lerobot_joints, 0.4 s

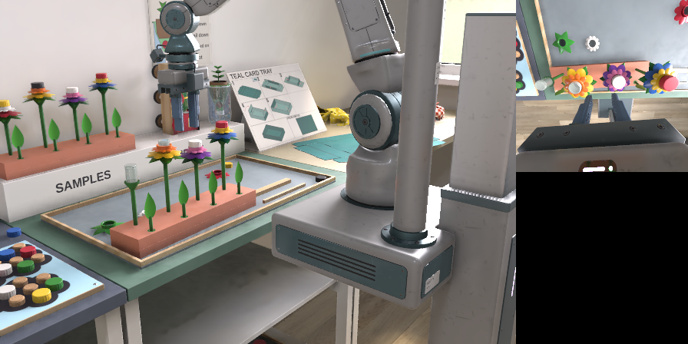R joints 9 17 39 112 -13 56 30, 453 174 1023, 0 -1 -100, 10 -100 1, 35. Torso joints 509. Base. Camera -442 908 1267, 65 -70 -30, -74 -68 -1
{"j1.pos": 9.4, "j2.pos": 16.5, "j3.pos": 39.1, "j4.pos": 112.3, "j5.pos": -12.8, "j6.pos": 55.8, "j7.pos": 30.3, "grip.pos": 32, "t1.pos": 508.9, "forward.pos": 0.0, "left.pos": 0.0, "turn_left.pos": 0.0}

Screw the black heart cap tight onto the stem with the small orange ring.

{"j1.pos": 20.9, "j2.pos": 10.4, "j3.pos": 35.9, "j4.pos": 122.9, "j5.pos": -8.4, "j6.pos": 49.4, "j7.pos": 14.8, "grip.pos": 32, "t1.pos": 508.9, "forward.pos": -0.2, "left.pos": 0.0, "turn_left.pos": 0.0}
